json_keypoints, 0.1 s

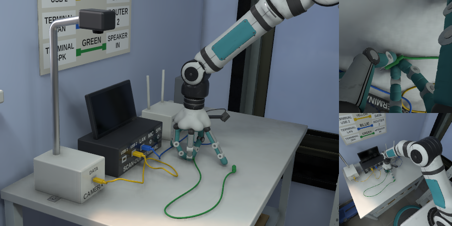R 646 46 864, 0 0 -100, 22 98 0, 8, tips 0 -11 146, 100 -33 140, 7 10 146, -7 10 145, -93 -30 143. Camera 127 1145 1376, 45 -84 -30, -87 -49 5
{"arm": {"points": [644.9, 46.1, 983.8, 642.5, 32.2, 863.8, 648.5, 59.1, 863.7], "thumb": [0.0, -11.5, 145.7], "index": [100.0, -32.6, 139.9], "middle": [6.6, 9.6, 145.5], "ring": [-6.8, 10.1, 145.4], "little": [-92.6, -30.3, 143.3]}}

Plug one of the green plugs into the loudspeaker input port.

{"arm": {"points": [644.1, 46.9, 985.5, 642.3, 36.9, 865.6, 646.6, 56.5, 865.5], "thumb": [0.0, 4.2, 135.9], "index": [99.8, -32.5, 140.4], "middle": [-0.4, -1.4, 138.3], "ring": [0.3, -0.9, 137.6], "little": [-89.3, -28.8, 145.4]}}
